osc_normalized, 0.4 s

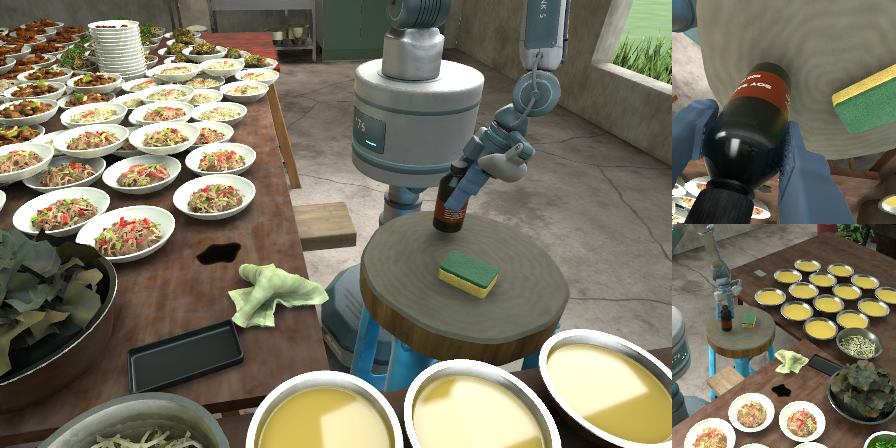R 211 383 875, 35 -23 -91, 55 83 0, 63. Camera 801 882 1325, -44 -70 -57, -85 52 1

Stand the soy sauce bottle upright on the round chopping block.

[-0.003, 0.000, -0.069, 0.000, 0.000, 0.000, -0.20]
